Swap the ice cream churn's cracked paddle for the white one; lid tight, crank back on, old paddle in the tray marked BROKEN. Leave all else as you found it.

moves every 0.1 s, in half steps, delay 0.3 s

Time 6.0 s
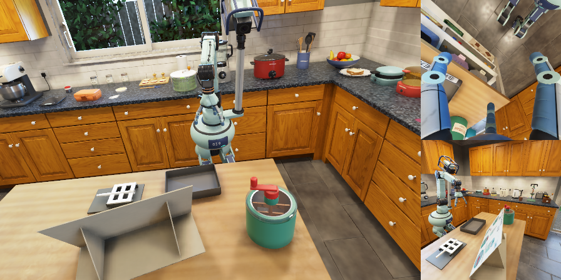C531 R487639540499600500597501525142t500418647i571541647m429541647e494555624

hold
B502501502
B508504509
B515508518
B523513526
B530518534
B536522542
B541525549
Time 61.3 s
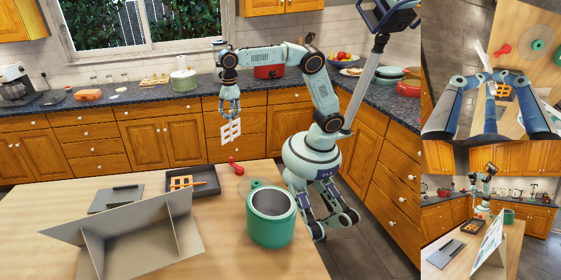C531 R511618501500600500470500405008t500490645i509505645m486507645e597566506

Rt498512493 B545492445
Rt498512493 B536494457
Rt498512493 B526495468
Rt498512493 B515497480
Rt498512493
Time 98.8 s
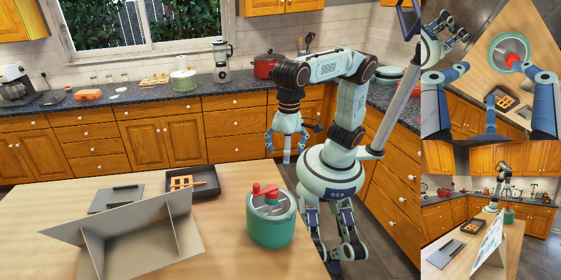C531 R548611409500600500404500472085t500450647i544525647m456525646e617563460

done
